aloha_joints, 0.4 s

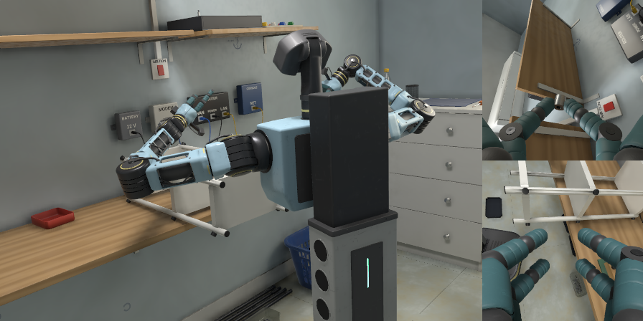R joints 72 79 -35 107 -41 89 -148, 389 -233 1131, 9 79 -60, 97 7 23, 29, tips 18 -22 131, 19 23 131, -19 22 131, -19 -23 131. L joints 65 67 -56 112 28 10 14, 570 146 1175, 61 -73 31, 69 29 -66, 112, tips 19 92 115, 19 -92 115, -19 -16 133, -19 8 131. Torso joints 591. Base. Camera -997 732 1346, 88 -42 -23, -45 -89 -8
[1.129, 1.177, -0.974, 1.956, 0.484, 0.170, 0.242, 1.00, 0.019, 0.092, 0.115, 0.019, -0.092, 0.115, -0.019, -0.016, 0.133, -0.019, 0.008, 0.131, 1.254, 1.376, -0.609, 1.867, -0.715, 1.557, -2.577, 0.26, 0.018, -0.022, 0.131, 0.019, 0.023, 0.131, -0.019, 0.022, 0.131, -0.019, -0.023, 0.131, 0.591, 0.000, 0.000, 0.000]

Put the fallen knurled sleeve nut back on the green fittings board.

[1.533, 1.130, -1.411, 1.909, 0.469, 0.144, 0.636, 1.00, 0.019, 0.092, 0.115, 0.019, -0.092, 0.115, -0.019, -0.002, 0.128, -0.019, -0.004, 0.125, 1.255, 1.374, -0.609, 1.866, -0.716, 1.558, -2.576, 0.26, 0.018, -0.023, 0.131, 0.019, 0.023, 0.131, -0.019, 0.022, 0.131, -0.019, -0.022, 0.132, 0.591, 0.000, 0.000, 0.000]
